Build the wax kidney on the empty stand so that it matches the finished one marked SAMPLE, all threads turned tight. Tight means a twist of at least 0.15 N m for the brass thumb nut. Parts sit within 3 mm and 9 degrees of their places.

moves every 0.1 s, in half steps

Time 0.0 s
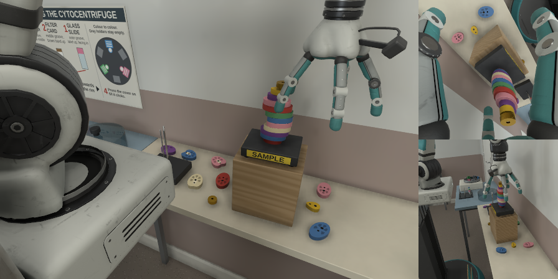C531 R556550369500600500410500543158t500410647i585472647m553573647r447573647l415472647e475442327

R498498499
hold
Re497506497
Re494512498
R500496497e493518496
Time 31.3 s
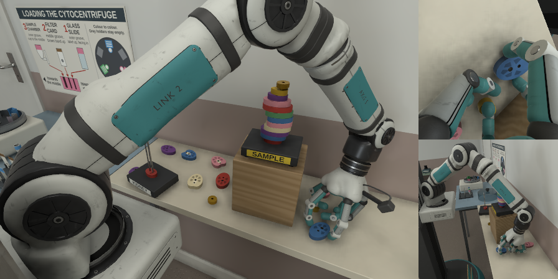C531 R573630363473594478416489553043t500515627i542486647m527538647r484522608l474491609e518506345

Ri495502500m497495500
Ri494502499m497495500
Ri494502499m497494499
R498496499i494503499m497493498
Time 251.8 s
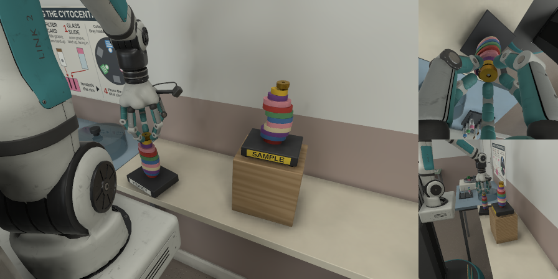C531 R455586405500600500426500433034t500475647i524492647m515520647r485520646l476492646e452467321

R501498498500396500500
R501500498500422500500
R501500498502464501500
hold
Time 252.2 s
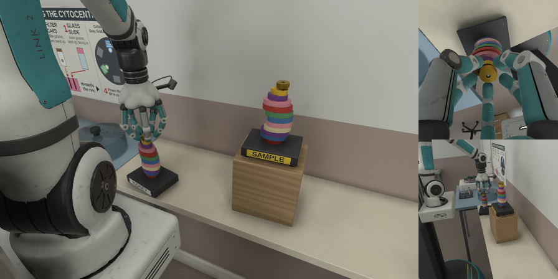C531 R455586405500600500472500404034t500475647i524492647m515520647r485520646l476492646e452467321

R503498497500500500500
hold
Rr500501500
Rt500504500i496501500m498497500r502498500l503501500
Rt500505500i495501500m497496500r503497500l504502500
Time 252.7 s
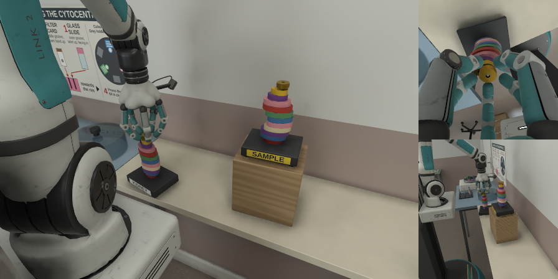C531 R455586405500600500473500404033t500476647i523493647m514520647r485520646l476492646e452467321

Rt500505500i495501500m497496500l504502500
Rt500505500i495502500m497496500r503496500l505502500
Rt500505500i495502500m497496500l505501500
Rt500505500i495502500m497495500r501498500l501500500
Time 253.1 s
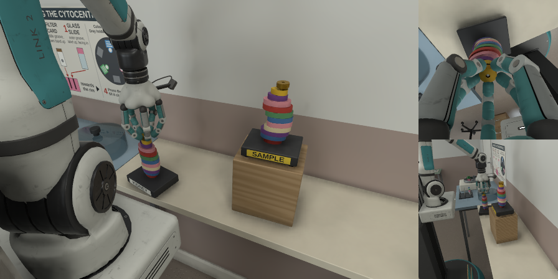C531 R455586405500600500473500404023t500482647i518494647m511516647r488517647l481494647e452467321

Rt500500499m500499500r500501500
Rt500506497i492502496m495493495r505493496l509503496
Rt500510494i487504492m491488491r509488492l515505492
hold
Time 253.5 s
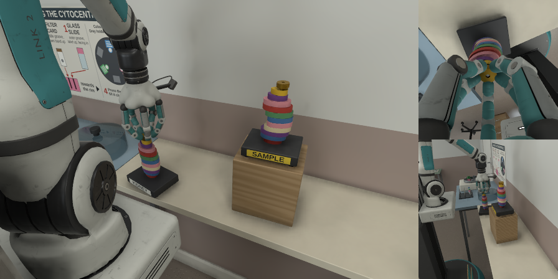C531 R455586405500600500472500404020t500483646i516495647m511514647r489516646l482494647e452467321

R500498497500528500500r508489493
R501500498500570500500
R501500498500596500500m491490493r507489494
R501500498500604500500t500510495i486504492m489489492r508487493l514505493
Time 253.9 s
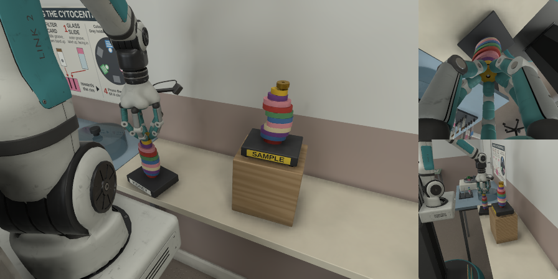C531 R455586405500600500428500431020t500483646i516495647m511514647r489516646l482494646e452467321

R501500498500606500500t500512494i483505490m487487490r509485491l517506491
R501500498502606501500t500513493i482505489m487486489r510484490l517506490
R501500498500606500500
R502500501500606500500
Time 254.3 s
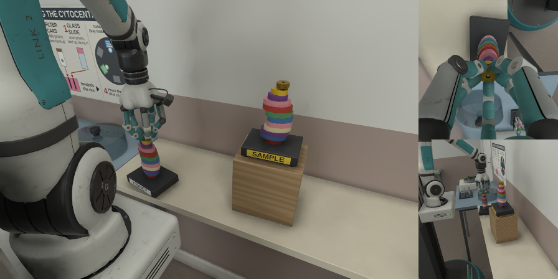C531 R455586405500600500400500503019t500484646i516495647m511514647r489516646l483494646e452467321

R502500501500606500500
R503500500500606500500
R503500500500606500500
R504500501500606500500
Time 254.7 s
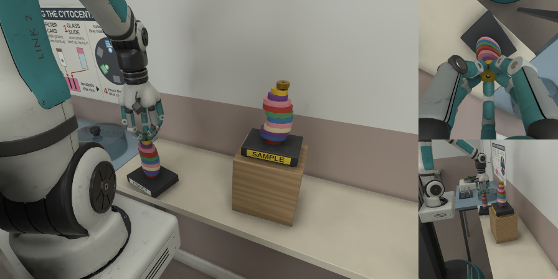C531 R454587405500600500432500573019t500484646i516495647m511514647r490515646l483494646e452467321

R504500501500606500500m486487489r509484490
R504500501500606500500
R504500501501606498500
R504500501501606498500
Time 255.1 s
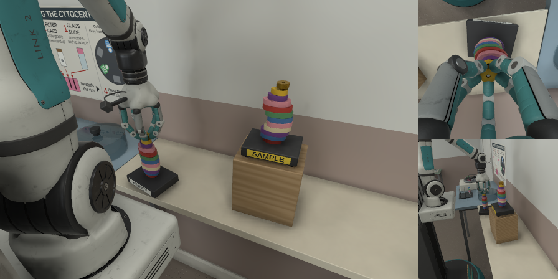C531 R454587405500600500504500600019t500484646i516495647m511514646r490515646l483494646e452467321

R504500501500606500500
R506500500500606500500
R506500500500606500500
R506500500500606500500m485488489l516507490
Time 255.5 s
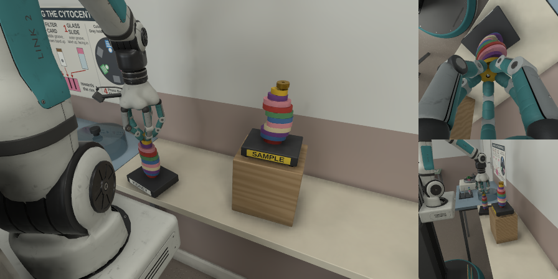C531 R454587405500600500574500568019t500483646i516495647m511514646r489515646l483494646e452467321

R506500500500606500500
R505500497500606500500
R505500497500606500500
R505500497500606500500
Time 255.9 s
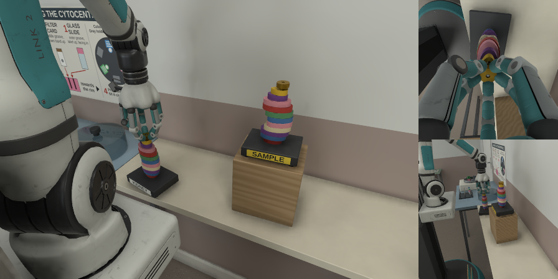C531 R454587405499600500600501505019t500483646i516495647m511514646r489515646l483494646e452467321

R505500497500606500500
R504500495500606500500
R504500495498606499500i482505489m486488490l516509490
R503500497498606499500
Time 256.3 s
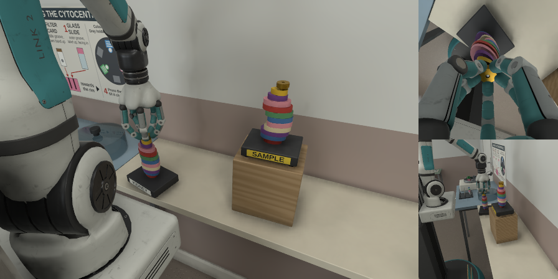C531 R455587406500600500567500426019t500483646i515495646m510514646r489515646l482494646e452467321

R503500497500604500500
R503500497500592500500
R501500496500554500500
hold
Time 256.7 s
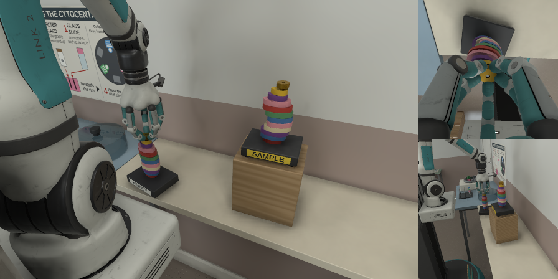C531 R455587405500600500521500402019t500484646i515495646m510514646r489515646l482494646e452467321

hold
Rt500512494i484504490m488488491r509487491l515508491
R501500496500500500500t500505497i492502496m494495496r504494496l507504496
Rt500499500i500500501m499500500r500499500l500500501
Ri501500500m500501500r499500500l499500500
Rm500501500
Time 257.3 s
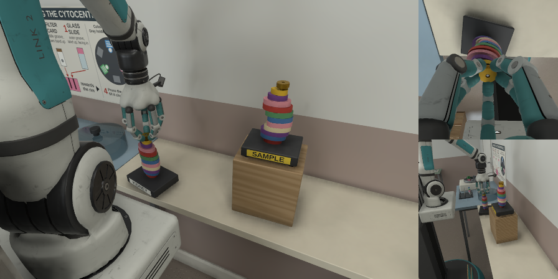C531 R455587405500600501520501402022t500481647i517495647m511515647r488516647l481493647e452467321

R501500498500492500500t500500499i500500499r499501500l499500499
R501498498500454500500t500499499i501500499m501502499r499502499l498500499
R503496497500416500500t500494500i506498500m503505500r497505500l495499500
R503496497500398500500t500493500i507497499r497505500l494499500
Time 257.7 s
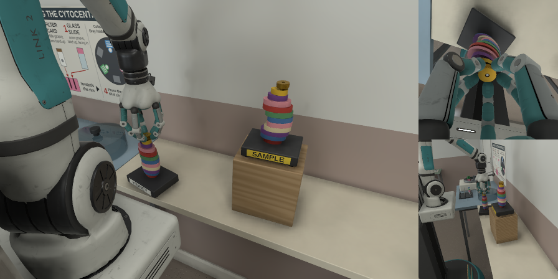C531 R455586405500600500558500418030t500478646i520494646m513518646r486519646l478492646e452467321

R501498498500394500500i506497500r498503500l497499500
R500500500500394500500t500498500i502499500m501501500r500501500
R501500498500394500500r501499500l501500500
R501498498500394500500t500501500
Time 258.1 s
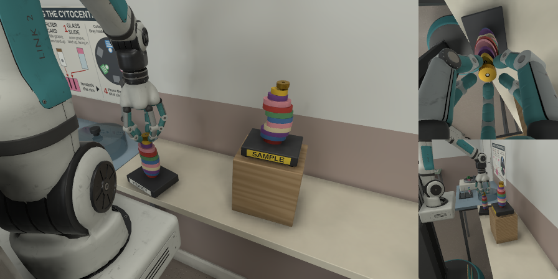C531 R455587405500600500599500484034t500474646i524492646m514520647r485520646l476492646e452467321

R501498498500394500500
R501498498500394500500
R501498498502394501500
R501498498502394501500
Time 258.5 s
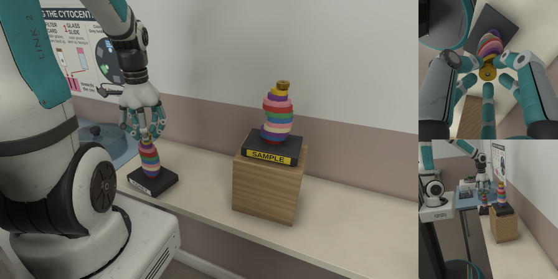C531 R455586405500600500581500559033t500475646i524492646m514520647r486520646l476492646e452467321

R503500497500392500500
R503500497500392500500
R501498498500394500500
R501498498500394500500
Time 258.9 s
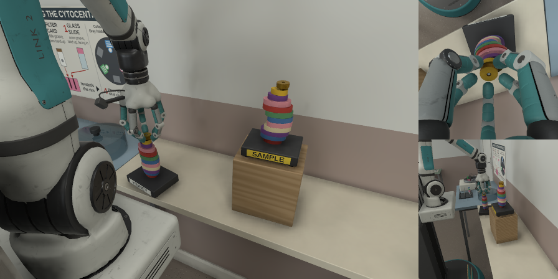C531 R455586405500600500514500599033t500475646i524492646m514520647r486520646l476492646e452467321

R501498498500394500500
R501498498500394500500
R501498498500394500500
R501500498501394498500
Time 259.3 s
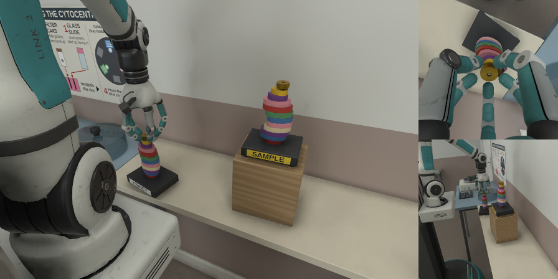C531 R455586405500600500439500580033t500475646i524492646m514520647r486520646l476492646e452467321

R501500498501394498500
R500498497500394500500
R501498498500394500500
R501498498500394500500
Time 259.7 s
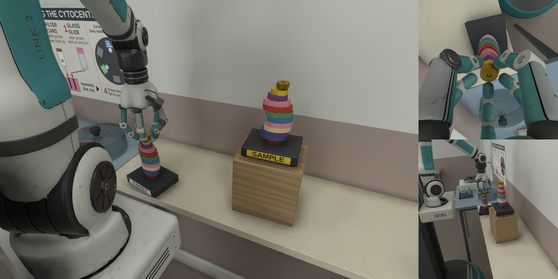C531 R455586405500600500401500513033t500475646i524492646m514520647r486520646l476492646e452467321

R501500498500394500500
R501500498500396500500
R501498498500430500500
R501498498500472500500
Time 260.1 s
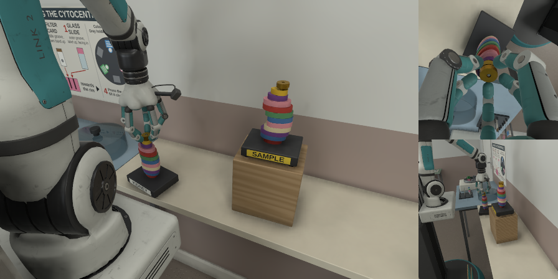C531 R455586405500600500411500454033t500475646i524492646m514520647r486520646l476492646e452467321

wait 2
Rm500499500
Rt500504500i496501500m498496500r502497500l504502500
Rm497496500
Rt500504500i496501500m497496500r503497500l504502500
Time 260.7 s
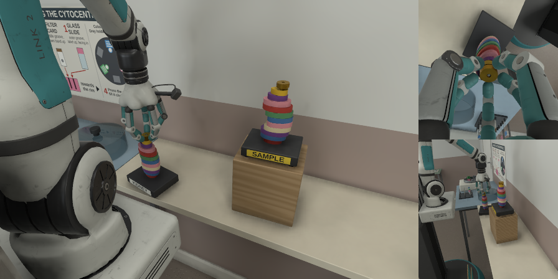C531 R455586405500600500412500453028t500478646i521493646m513517647r487518646l479493647e452467321

Rt500504500i496501500m497496500r503497500l505501500
Rt500504500i496502500m497496500r503497500l505501500
Rt500504500i496502500m500500499r499500500l505501500
Rt500501500i499501499m498497498r501498499l502501499
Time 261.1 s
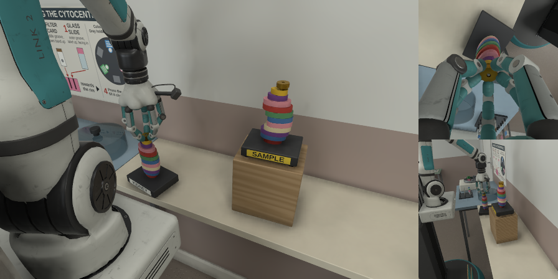C531 R455586405500600500412500453023t500482647i518494647m512516647r488517647l482494647e452467321

Rt500505497i492503495m493491494r506492495l508503495
Rt500509494i486504491m489485491r510486491l515505491
R503498497500502500500t500512493i483505490m487483488r512484489l518506489
R503498497500534500500t500511494m488484489r512486490
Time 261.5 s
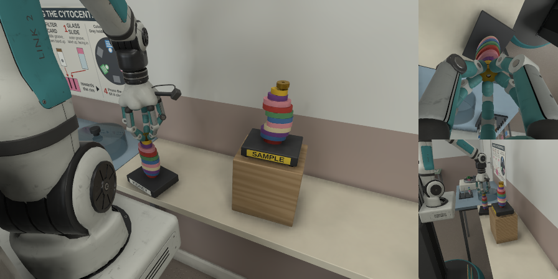C531 R455587405500600500410500456019t500483646i516494645m511514646r488515646l483495646e452467321

R503500497500576500500i485506491
R503500497500600500500i485507491l518504489
R503500497500604500500
R503500497500604500500
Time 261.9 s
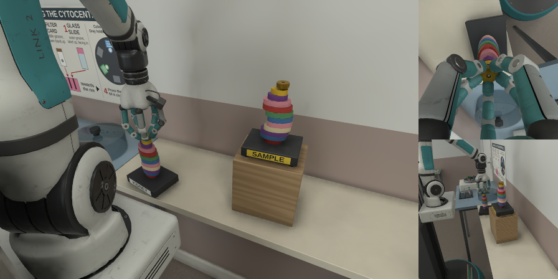C531 R455587405500600500404500527019t500484645i516494645m511514646r489515646l484495646e452467321

R503500497500604500500
R503500497500606500500
R503500497500606500500
R503500497500604500500
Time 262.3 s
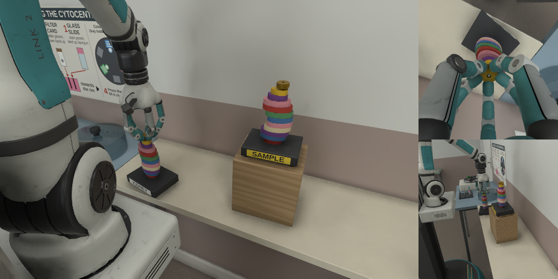C531 R455587405500600500443500582019t500484645i516494646m511514647r489515646l484495646e452467321

R504500498500604500500
R504500498500604500500i485508491m486486489l517503490
R503500497500604500500
R503500497500606500500
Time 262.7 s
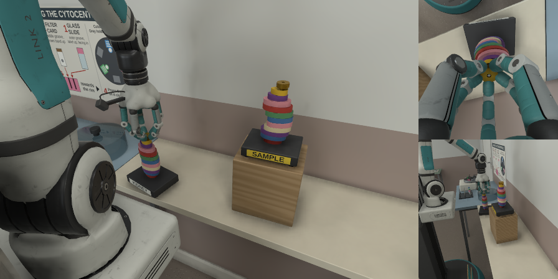C531 R455587405500600500526500597019t500483645i517493646m512514647r490515646l484495646e452467320

R504500498500606500500
R504502498500604500500
R504502498500604500500i485510490r510487491l517502491
R503500497500606500500
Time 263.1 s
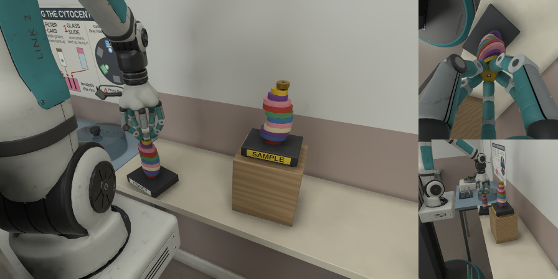C531 R454587405500600501586500550019t500483646i517493646m512514646r490515646l484495646e452467320

R503502500500606500500
R504502498500604500500
R504502498500604500500
R504502498499606502500i485513490m484488489r508486491l518500490
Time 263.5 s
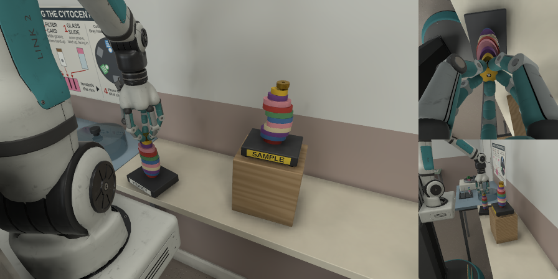C531 R454587405500600501597500476019t500483646i517491646m514512646r492516645l483497646e452467320

R503502500499606502500
R504502498500598500500i486515490m481490490r505485492l519497490
R504502498500588500500
R504502498498574499500m479493490r503483492
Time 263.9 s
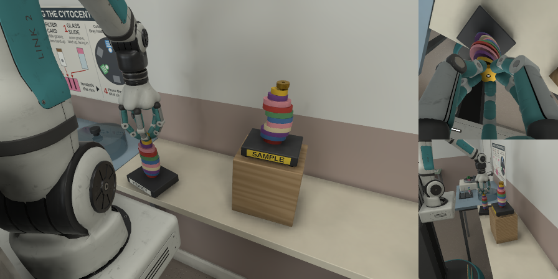C531 R454587405500600500559501420019t500483646i517496646m514511646r492516645l485492646e452467321

R503502497498562499500i486509491l517503491
R503502497500550500500r504483491l517505490
R503502497500540500500
R503502497500530500500
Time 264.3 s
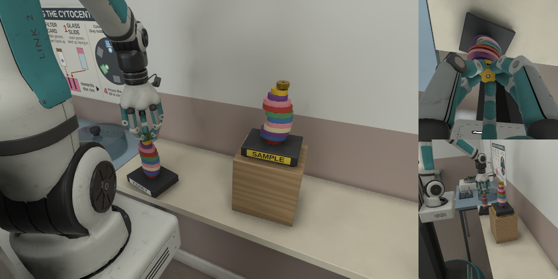C531 R455587405500600500530500404019t500483646i516496645m513511646r492517646l484494646e452467321

R501502496500522500500t501512493i487508492m479494490r503482491
R501502496500514500500
R501502496500510500500t501512493i489508492r502480490l519502489
hold
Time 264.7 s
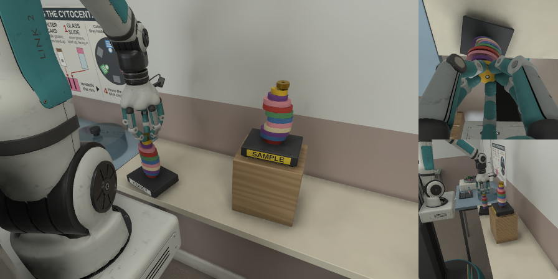C531 R455587405500600500521500402018t500483645i514495645m513510646r492517646l482494646e452467321

Rt501511494i490509493r501479490l520501489
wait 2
Rt501507496i494505496m491495495r504489495l513500494
Rt500501499i499501499m498500499r500498499l502500499
Rt500499500i501500500m500501500r499500500l499500500
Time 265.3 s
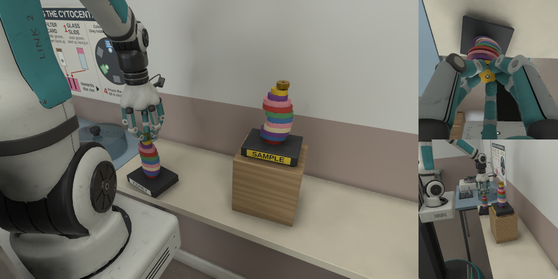C531 R455587405500600500520500402020t500482646i515494645m514510646r493518646l481494647e452467321

Rr498500500
Rt500499500i500501500m499502500r498500500l499500500
Ri501501500m499502500r499500500
Rt500496500i504500500m501505500r497503500l496498500
Rt500494500i506499500m501509500r496503500
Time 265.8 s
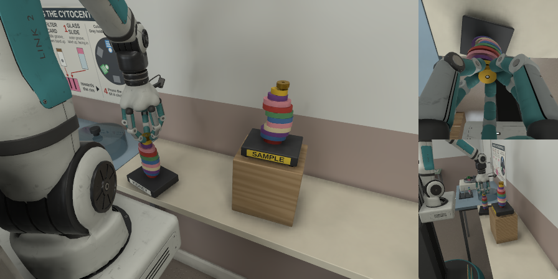C531 R455587405500600500520500402025t500480646i517494646m515512646r491519646l479494647e452467321

R500498497i507499500m501509500r496502500
Ri504499501m500505501r497500501
Rt500500501
hold
Rm499500500r499500500
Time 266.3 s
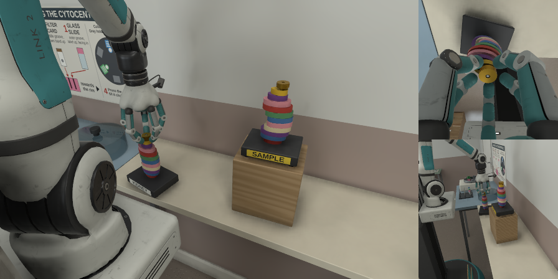C531 R455587405500600500520500402034t500475647i523492646m515520647r486520647l476492647e452467321

hold
hold
R501496498500474500500
R501492498500450500500
R501494498500440500500
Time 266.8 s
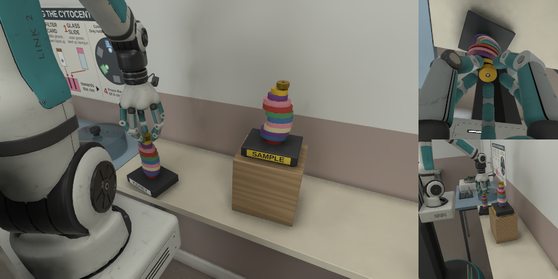C531 R455587405500600500538500407034t500475647i523492646m515520647r485521647l476492647e452467321

R501498498500444500500
R501498498500466500500
R501498498500488500500
hold
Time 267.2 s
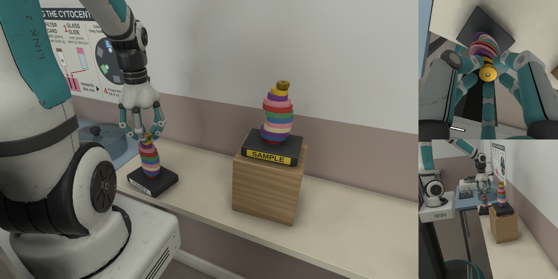C531 R455586405500600500561500421034t500475647i523492646m515520647r485521647l476492647e452467320

hold
Rt500504500i497501500m498497500r502497500l504501500
Rt500506500i496501500m497496500r503495500l505502500
Rt500506500i496501500m497496500l505502500
Rt500506500i496501500m497496500r503495500l506502500
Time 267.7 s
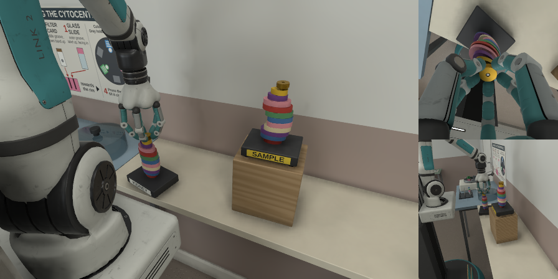C531 R454586405500600500561500421024t500481647i520493646m512517647r488516647l480494647e452467321

Rt500502500i496502500m497496500r503495500l506502500
Rt500500499i495502500m497496500r504495500l501500499
Rt500505497i496501498m497496497r503496497l506502497
Rt500511495i490503494m493491494r507491493l513504493
Rt500515493i485505491m490487491r510487490l518506490
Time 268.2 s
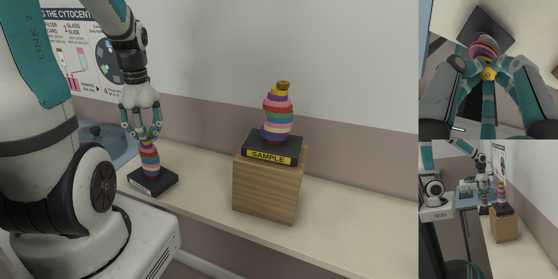C531 R455586405500600500561500421020t500481647i518494647m511514647r489514648l482494647e452467320

Rt500512495i488504493m492490493r508489493l515505492
R501500498500506500500t500511495i488503494r508489493
R503502497500516500500l514503493
R503502497500528500500i488502494
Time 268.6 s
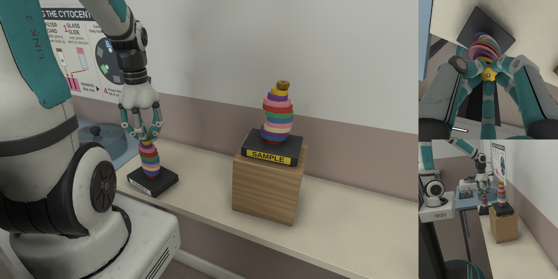C531 R454587405500600500557500418019t500483647i517494646m511514647r490515647l482495647e452467321

R503502497500536500500t500512494i487503492m490489492r508487491l516503491
R503504497500536500500t500513493i485505491m488488490r508485490l518503490
R503504497500532500500t500514492i484507490m485488489r508483489l519503489
R504504498500528500500r506483490l519502489
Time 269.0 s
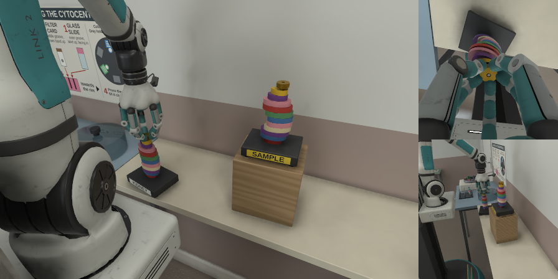C531 R454587405500600500537500407019t500483647i516492646m514512646r493515646l483496646e452467321

R504504498500522500500i485509490m483490490l519501490
R504502498500516500500m482490490r505482490l519500490
R503502497499512502500
R503504497499510502500i486510491m481491490r503481490l519498490
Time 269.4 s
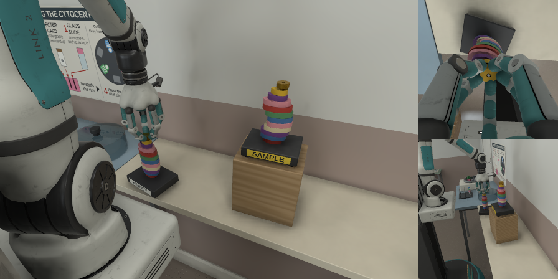C531 R454587405500600501525501403020t500483647i516492645m514512646r493516646l483497646e452467321

R503504497500508500500
R503502497i488511492m480492490r503480490
hold
Rt501515492i489512492r502479490l519499490
hold
Rt501515492i489512492m480492489r501478489
Rt500508496i494505496m492494495r503490495l510500495
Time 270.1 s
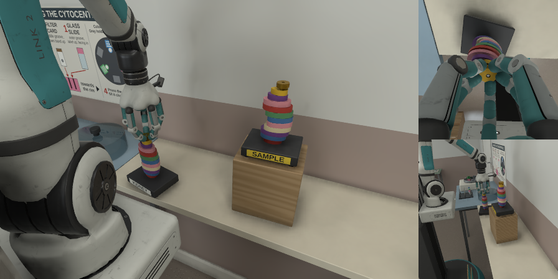C531 R455587405500600501521501402020t500482647i516493645m513513646r492516646l484494647e452467321

Rt500500499i500499500m500499500r501500500l500501500
Rt500499500m500501500r500501500
Ri501500500m500502500r499500500l500500499
Rt500499500i501500500r499500500l500499500
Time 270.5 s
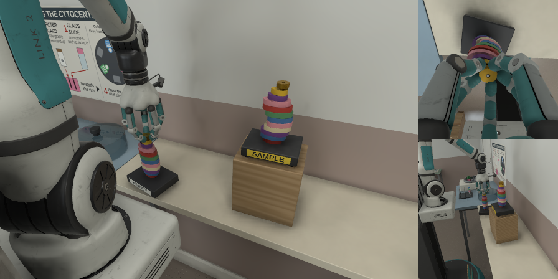C531 R454587405500600500521501402023t500480648i517492646m515513646r492518647l482495647e452467321

Ri501500500m500502500r499500500l499499500
Rt500495500i505499500m502505500r496503500l496498500
R501500498t500493499i508499500m502506500r495504500l494498499
Rt500495499i507500501m500505500r495502500
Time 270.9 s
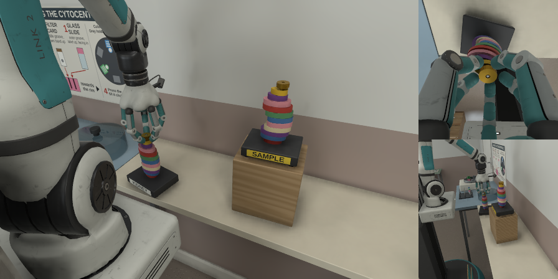C531 R454587405500600500520500402031t500476647i521491645m516517646r489520647l479493646e452467321

Rt500499499i504501501l498499500
Rt500501500i500501501r498500500
hold
Rr499500500
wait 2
R501484498t500497500i504499500m502503500r498503500l496499500
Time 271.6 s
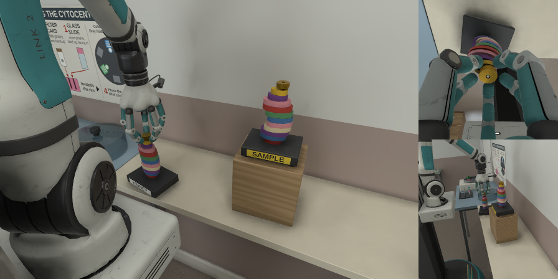C531 R454587405500600500520500402034t500475647i524492647m515520646r485520647l476492646e452467321

R501468498t500493500i507498500m504506500r496506500l493498500
R503450497t500490500i510497500m505508500r494508500l490497500
R501438496t500489500i511497500m506509500r493509500l489497500
R500438497t500492500m505508500r494507500l491497500
